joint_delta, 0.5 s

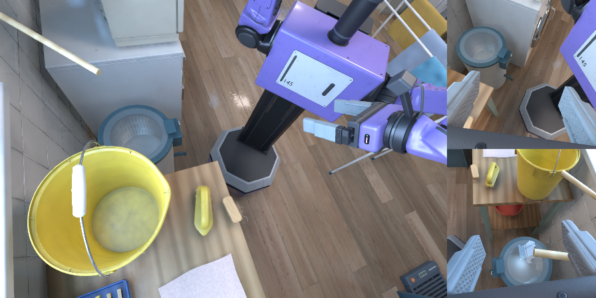R joints 163 -8 -95 96 125 -155 112, 263 -497 1358, 64 35 -69, 67 -69 27, 91. L joints 149 30 56 88 33 -97 132, 394 11 1307, -35 -65 -68, -87 50 -4, 94. Torso joints 764. Camera 746 -135 1663, -44 -2 -90, -42 89 18

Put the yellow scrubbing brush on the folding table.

R459473676529524537564494 L501501500501500500500500
